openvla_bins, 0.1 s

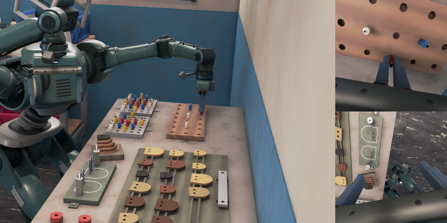R -299 -34 1234, -4 94 33, -96 5 -28, 110. L 135 -14 1826, -5 94 33, 11 -33 94, 10. Base. Camera 640, 4 -94 -33

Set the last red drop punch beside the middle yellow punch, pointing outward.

128 128 128 128 128 128 255 127 119 124 130 121 126 16 128 128 128
